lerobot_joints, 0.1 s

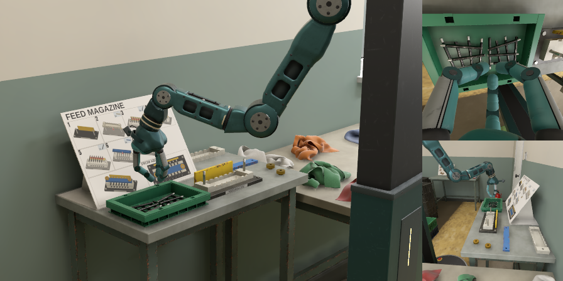R joints -30 22 87 4 -79 152, 494 205 104, 3 -26 -97, -58 -79 19, 13, tips 0 -15 152, 13 7 152, -12 7 152. Torso joints 836. Base. Camera -785 1507 707, 61 -74 -27, -77 -64 0
{"j1.pos": -29.7, "j2.pos": 22.4, "j3.pos": 86.7, "j4.pos": 4.2, "j5.pos": -79.1, "j6.pos": 151.8, "grip.pos": 9, "thumb_x.pos": 0.0, "thumb_y.pos": -15.3, "thumb_z.pos": 152.5, "index_x.pos": 12.7, "index_y.pos": 7.3, "index_z.pos": 152.5, "middle_x.pos": -12.4, "middle_y.pos": 7.2, "middle_z.pos": 152.5, "t1.pos": 836.0, "forward.pos": 0.0, "left.pos": 0.0, "turn_left.pos": 0.0}

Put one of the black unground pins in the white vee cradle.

{"j1.pos": -33.9, "j2.pos": 26.0, "j3.pos": 79.6, "j4.pos": 1.5, "j5.pos": -84.4, "j6.pos": 137.3, "grip.pos": 9, "thumb_x.pos": 0.0, "thumb_y.pos": -15.3, "thumb_z.pos": 152.5, "index_x.pos": 12.8, "index_y.pos": 7.7, "index_z.pos": 152.6, "middle_x.pos": -12.8, "middle_y.pos": 7.2, "middle_z.pos": 152.6, "t1.pos": 836.0, "forward.pos": 0.1, "left.pos": 0.0, "turn_left.pos": 0.0}
